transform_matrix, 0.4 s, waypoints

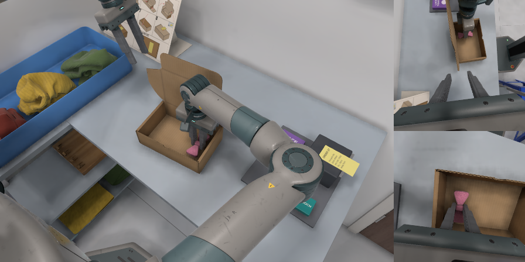R 601 -56 22, 0 0 -100, -3 100 0, 23. L 661 209 252, 0 -31 -95, -100 -3 1, 50. Base. Camera 157 -362 828, 49 34 -81, 54 -84 -3
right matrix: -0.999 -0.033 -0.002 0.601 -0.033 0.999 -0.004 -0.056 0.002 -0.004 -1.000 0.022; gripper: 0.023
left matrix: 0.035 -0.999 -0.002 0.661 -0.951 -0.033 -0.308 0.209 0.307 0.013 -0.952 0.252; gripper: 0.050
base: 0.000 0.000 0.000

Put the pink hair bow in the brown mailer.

right matrix: -0.999 -0.033 -0.001 0.600 -0.033 0.999 -0.002 -0.056 0.001 -0.002 -1.000 0.018; gripper: 0.001
left matrix: 0.035 -0.999 -0.002 0.661 -0.951 -0.033 -0.307 0.209 0.307 0.013 -0.952 0.252
